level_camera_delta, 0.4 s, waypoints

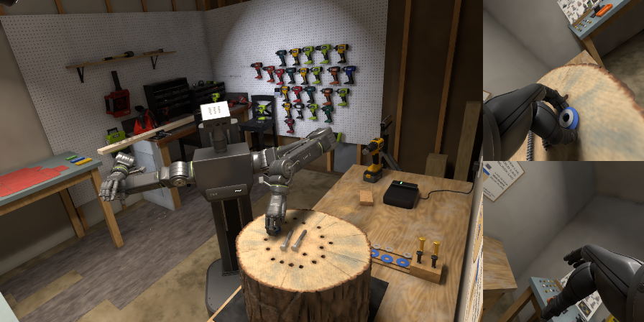R -499 467 896, 5 77 -64, 5 -64 -76, 81, tips 13 -10 103, 18 89 104, 3 90 105, -11 90 102, -24 88 86. L 36 598 821, 0 100 0, 40 0 92, 37, tips 12 -13 104, 20 -63 106, 5 -63 105, -8 -36 48, -18 -35 44. Base. Camera 1566, -5 38 92, 99 12 0

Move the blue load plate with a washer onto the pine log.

R500500500t500500500 L500500500500500500505t500504500i500497500m500497500r500500500l500500500 B500500500
